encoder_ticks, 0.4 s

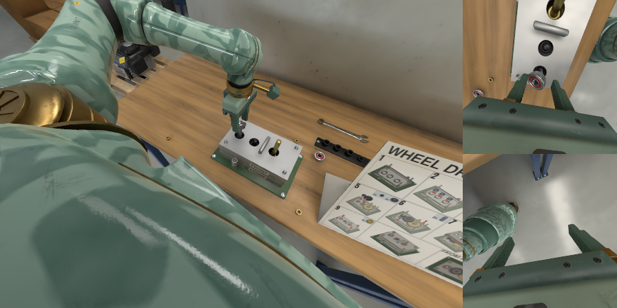R joints 170 38 108 132 30 10 -111, 120 -527 129, 0 -1 -100, 1 -100 1, 110. L joints 102 59 -105 125 115 -92 12, 383 238 155, 1 -5 -100, -99 -14 -1, 48. Torso joints 370. Base. Head 40 60. Camera 106 43 539, 38 32 -87, 64 -77 0
3977,2476,3274,3552,2392,2160,783,110,3207,2723,854,3476,3357,997,2180,48,370,0,0,2048,2503,2732

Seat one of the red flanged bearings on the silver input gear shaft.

3976,2476,3275,3551,2392,2161,783,110,3226,2695,842,3469,3378,959,2216,48,370,0,0,2048,2503,2732
